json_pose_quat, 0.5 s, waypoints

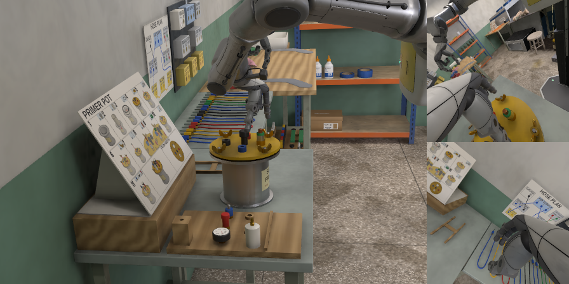R 562 -372 302, 0 0 -100, 100 1 0, 44, tips 14 20 134, 26 81 135, 7 81 136, -11 44 71. L 514 41 233, -2 -2 -100, 33 94 -3, 71, tips 9 9 133, 16 -109 135, 7 -47 80, -11 -43 71. Base. Camera 365 1463 687, 18 -92 -34, -98 -17 -6
{"right": {"position": [0.562, -0.372, 0.302], "rotation": [0.001, 0.702, 0.712, 0.002], "gripper": 0.044, "thumb": [0.014, 0.020, 0.134], "index": [0.026, 0.081, 0.135], "middle": [0.007, 0.081, 0.136], "ring": [-0.011, 0.044, 0.071]}, "left": {"position": [0.514, 0.041, 0.233], "rotation": [0.007, -0.168, -0.986, 0.013], "gripper": 0.071, "thumb": [0.009, 0.009, 0.133], "index": [0.016, -0.109, 0.135], "middle": [0.007, -0.047, 0.080], "ring": [-0.011, -0.043, 0.071]}, "base": [0.000, 0.000, 0.000]}

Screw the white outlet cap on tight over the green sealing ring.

{"right": {"rotation": [0.002, 0.702, 0.712, 0.001], "gripper": 0.045, "thumb": [0.014, 0.021, 0.134]}, "left": {"position": [0.514, 0.054, 0.248], "rotation": [0.007, -0.138, -0.990, 0.013], "gripper": 0.052, "thumb": [0.012, -0.006, 0.134], "index": [0.016, -0.099, 0.135], "middle": [0.007, -0.047, 0.079], "ring": [-0.011, -0.043, 0.072]}}
